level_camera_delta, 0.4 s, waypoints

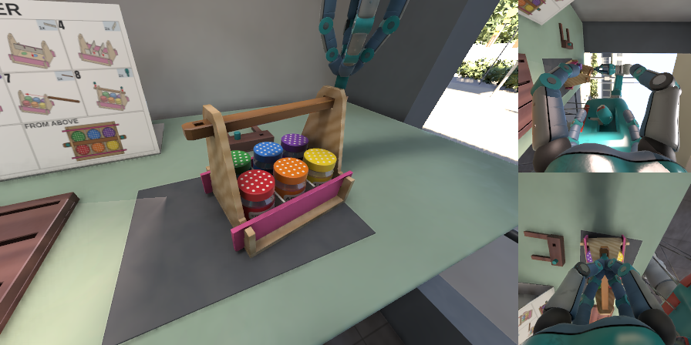R 105 23 245, 0 100 0, -25 0 -97, 1, tips 0 -7 125, 6 0 124, 0 7 125, -7 0 125. L -390 -30 82, 83 1 56, -39 -70 59, 91, tips 0 53 123, 52 0 123, 0 -52 124, -53 0 123. Base. Head -24 38. Camera 184, 0 62 79, 100 0 0

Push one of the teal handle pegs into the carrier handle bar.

R502522498499500500499t500508495i486500494m500487492r514500493 L500500501500501501501t500501500i500500500m500500500r500500500 B501500500
